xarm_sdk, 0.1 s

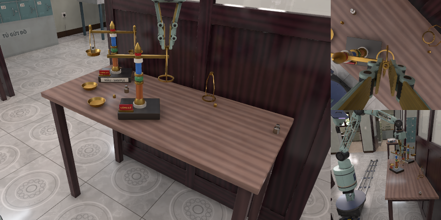R 826 -219 1080, 11 5 -99, 45 -89 0, 15. Base. Camera -106 -638 1365, 79 35 -50, 42 -91 2
arm.set_servo_cartesian([825.7, -219.2, 1079.6, 179.9, -7.0, 26.9])
arm.set_gripper_position(70)
base.move(0.0, 0.0, 0.0)

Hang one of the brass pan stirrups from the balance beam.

arm.set_servo_cartesian([825.7, -220.2, 1077.6, 179.9, -7.0, 26.9])
arm.set_gripper_position(44)
base.move(-0.1, -0.1, 0.0)
